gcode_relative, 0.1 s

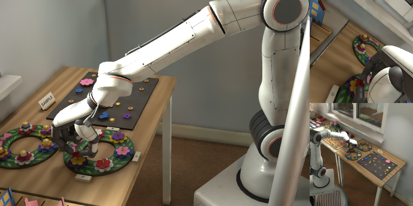R 445 397 36, 0 0 -100, 89 46 0, 9, tips 24 44 155, 25 86 157, 9 62 98, -14 58 87, -30 57 79. Base. Camera -297 754 683, 64 -57 -52, -67 -74 -2

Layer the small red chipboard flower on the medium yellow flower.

G91 G1 X0.3 Y-0.2 Z-2.3 A0.0 B0.0 C0.0 S5.2
